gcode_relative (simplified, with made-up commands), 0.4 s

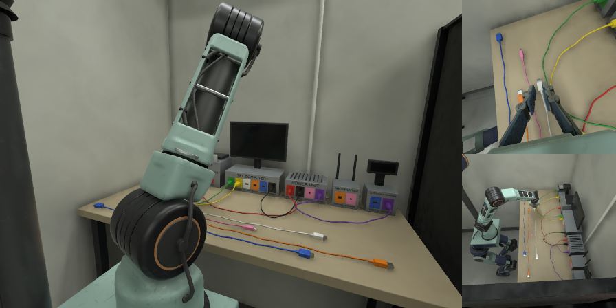R 442 287 70, 0 50 -87, 100 -1 -1, 19. Base. Camera -218 -215 363, 91 37 -19, 38 -92 2

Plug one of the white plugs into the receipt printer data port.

G91 G1 X0.1 Y3.0 Z-7.1 A-2.5 B0.0 C0.2 S26.8
